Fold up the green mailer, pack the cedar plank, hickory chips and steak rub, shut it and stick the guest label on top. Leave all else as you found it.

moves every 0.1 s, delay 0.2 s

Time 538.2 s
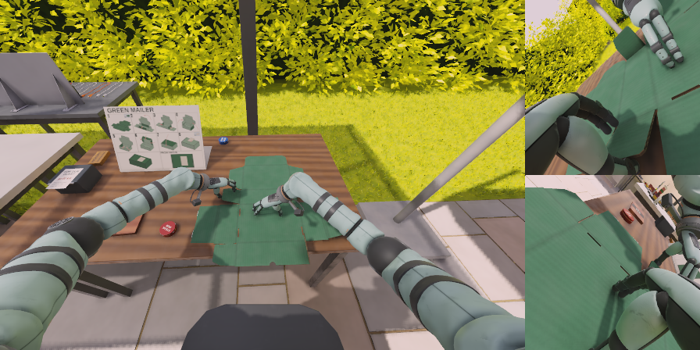C547 R506653342497600501400497508080t513490602i518589604m504591605e574607285 L465648364521597512415524452045t513490604i518432605m503432605e403590289 E500542

L530480501
Rt499506501 L534489501
Rm499501501 L536498502
Rt499506501 L534508502t501498500
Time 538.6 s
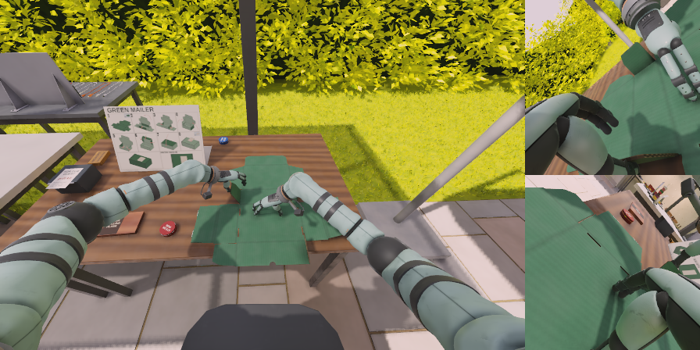C547 R506653342497600501400497508080t513489602i518589604m504590605e574607285 L477639365521597512415524452046t512491605i518432605m503432605e404583294 E500542

L530516502
L523522501t501498500
Rm499500502 L515524501
L507517500t501498500
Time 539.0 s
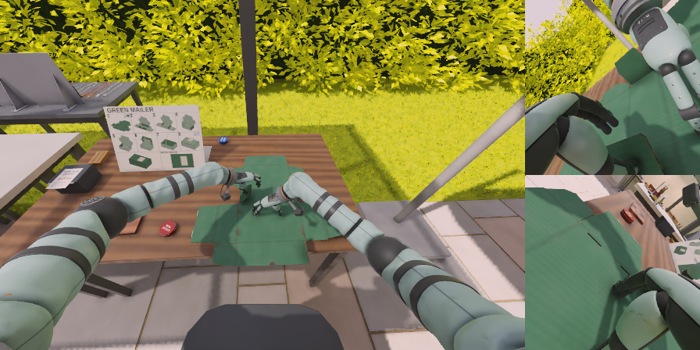C547 R506653342497600501400497508080t513490602i518589604m503591605e573607285 L491643365521597512415524453045t513490605i518432605m503432605e414585298 E500542

Rm499499502 L502508500
Rt498505501 L499503501
hold
Rm500499501
